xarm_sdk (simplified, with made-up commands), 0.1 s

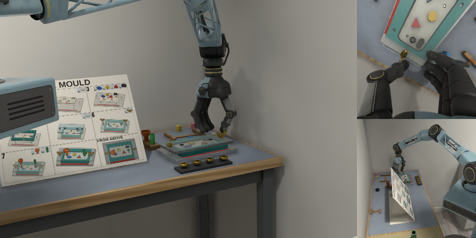R 907 -179 866, 0 0 -100, 18 98 0, 40, tips 0 -31 175, 30 32 178, 0 32 178, -30 32 178. Camera -428 -617 1198, 90 39 -21, 39 -92 -5
arm.set_servo_cartesian([907.1, -179.0, 866.3, -180.0, -0.2, 169.8])
arm.set_gripper_position(223)
arm.move_thumb(0.0, -31.4, 175.2)
arm.move_index(30.3, 32.2, 178.1)
arm.move_middle(0.0, 31.9, 178.1)
arm.move_ring(-30.3, 31.7, 177.8)

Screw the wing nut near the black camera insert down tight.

arm.set_servo_cartesian([906.7, -179.0, 865.9, -179.9, -0.1, 169.8])
arm.set_gripper_position(238)
arm.move_thumb(0.0, -34.3, 176.2)
arm.move_index(30.3, 31.6, 177.5)
arm.move_middle(0.0, 32.3, 178.7)
arm.move_ring(-30.3, 32.0, 177.8)
